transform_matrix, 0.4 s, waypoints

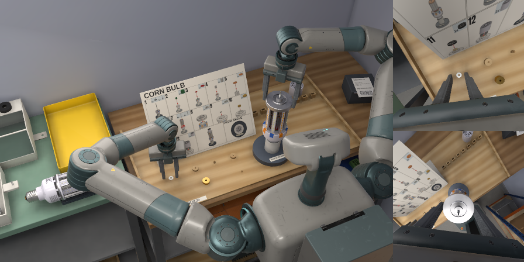R 497 -165 301, 0 0 -100, -71 -70 0, 93. L 533 247 36, 0 0 -100, -27 -96 0, 37. Base. Camera -465 514 1468, 61 -23 -76, -38 -93 -2
right matrix: 0.700 -0.714 0.001 0.497 -0.714 -0.700 0.003 -0.165 -0.002 -0.003 -1.000 0.301; gripper: 0.093
left matrix: 0.963 -0.271 -0.002 0.533 -0.271 -0.963 -0.003 0.247 -0.002 0.003 -1.000 0.036; gripper: 0.037
base: 0.000 0.000 0.000

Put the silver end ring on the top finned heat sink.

right matrix: 0.701 -0.713 0.002 0.497 -0.713 -0.701 0.004 -0.165 -0.001 -0.004 -1.000 0.299; gripper: 0.087
left matrix: 0.963 -0.271 -0.003 0.533 -0.271 -0.963 -0.001 0.246 -0.002 0.002 -1.000 0.018
